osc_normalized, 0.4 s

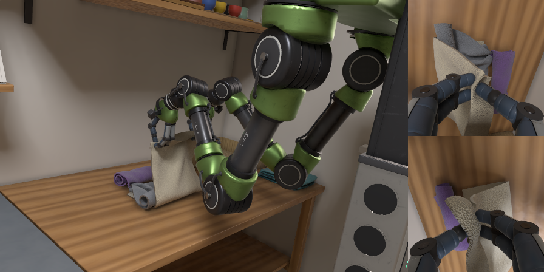R 588 -96 210, 24 0 -97, -97 6 -24, 0, tips 0 -6 142, 12 7 144, -12 8 145. L 588 86 206, 25 0 -97, 97 5 25, 0, tips 0 8 142, 12 -9 145, -12 -10 145. Base. Camera -284 892 533, 62 -75 -23, -74 -66 13

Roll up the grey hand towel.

[0.118, 0.003, 0.036, -0.003, -0.022, 0.001, 1.00, 0.000, 0.000, 0.000, 0.000, 0.000, 0.000, 0.000, 0.000, 0.000, 0.119, 0.005, 0.034, 0.004, -0.022, 0.000, 1.00, 0.000, 0.000, 0.000, 0.000, 0.000, 0.000, 0.000, 0.000, 0.000, 0.000, 0.000, 0.000]
